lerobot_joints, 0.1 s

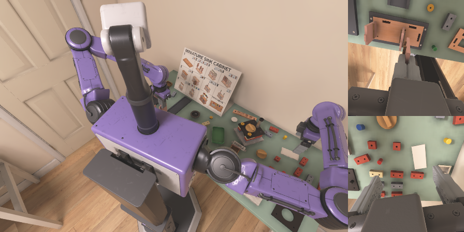R joints 126 94 56 100 -55 -113 -43, 419 -525 153, 0 0 -100, 100 -5 0, 94. L joints 143 41 44 136 -45 -73 77, 342 147 173, 0 2 -100, -28 -96 -2, 5. Torso joints 798. Base. Camera -178 -234 865, 54 32 -78, 46 -89 -5
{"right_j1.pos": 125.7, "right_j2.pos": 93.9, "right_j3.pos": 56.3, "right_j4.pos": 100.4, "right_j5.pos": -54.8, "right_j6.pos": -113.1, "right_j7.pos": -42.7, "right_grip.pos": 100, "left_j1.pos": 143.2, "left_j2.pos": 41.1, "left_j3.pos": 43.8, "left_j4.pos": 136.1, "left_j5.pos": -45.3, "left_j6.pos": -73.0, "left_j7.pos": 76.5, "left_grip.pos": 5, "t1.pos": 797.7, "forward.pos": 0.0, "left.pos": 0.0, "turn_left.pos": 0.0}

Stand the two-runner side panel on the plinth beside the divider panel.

{"right_j1.pos": 125.7, "right_j2.pos": 93.8, "right_j3.pos": 56.3, "right_j4.pos": 100.4, "right_j5.pos": -54.8, "right_j6.pos": -113.0, "right_j7.pos": -42.6, "right_grip.pos": 100, "left_j1.pos": 136.5, "left_j2.pos": 31.9, "left_j3.pos": 44.8, "left_j4.pos": 135.4, "left_j5.pos": -53.1, "left_j6.pos": -63.1, "left_j7.pos": 81.9, "left_grip.pos": 0, "t1.pos": 797.6, "forward.pos": 0.0, "left.pos": 0.0, "turn_left.pos": 0.0}
